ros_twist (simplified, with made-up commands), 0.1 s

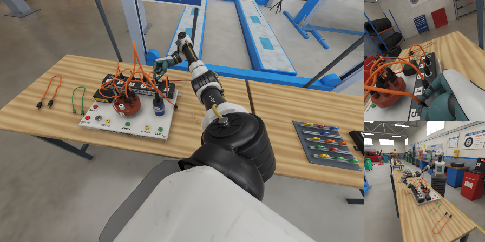R 512 -439 128, -21 82 -53, 97 25 1, 0, tips 15 35 123, 16 54 126, 6 45 63, -10 41 57, -21 41 52. Base. Head -52 55. Camera 71 -62 580, 29 -45 -85, -79 -61 6

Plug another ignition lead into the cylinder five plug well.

twist: {linear: {x: 0.003, y: -0.002, z: -0.021}, angular: {x: 0.00, y: 0.00, z: 0.00}}
gripper: {position: 0.000}
thumb: {thumb_x: 0.000, thumb_y: 0.000, thumb_z: 0.000}
index: {index_x: 0.000, index_y: 0.000, index_z: 0.000}
middle: {middle_x: 0.000, middle_y: 0.000, middle_z: 0.000}
ring: {ring_x: 0.000, ring_y: 0.000, ring_z: 0.000}
little: {little_x: -0.004, little_y: 0.011, little_z: -0.011}
cmd_vel: {linear: {x: 0.000, y: 0.000}, angular: {z: 0.00}}
head: {pan: 0.00, tilt: 0.00}
